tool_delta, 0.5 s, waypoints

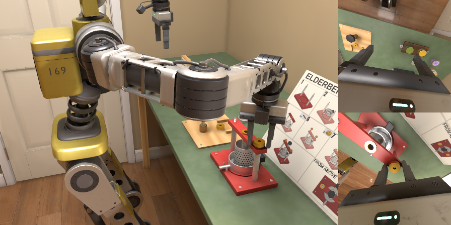R 230 463 705, 0 100 0, 94 0 -35, 38. L -37 323 1229, 0 100 0, -28 0 96, 110. Base. Camera 1417, -1 46 89, 100 3 0

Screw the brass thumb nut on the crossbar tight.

R500500500500500408500 L500500500 B500500500
